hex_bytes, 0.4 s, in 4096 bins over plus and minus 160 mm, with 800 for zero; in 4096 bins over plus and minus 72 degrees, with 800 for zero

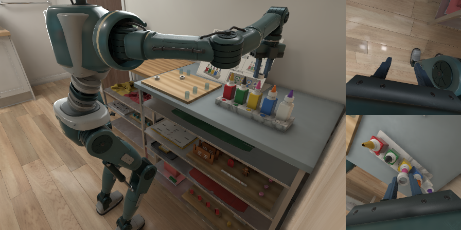R 355 271 749, -1 100 -1, 99 1 12, 29. L -450 847 1082, -1 100 -1, 71 0 -71, 61. Base. Camera 1309, 1 53 85, 100 -1 0

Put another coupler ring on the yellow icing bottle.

7EB8298388028007E6C94800800800800800800713800800800
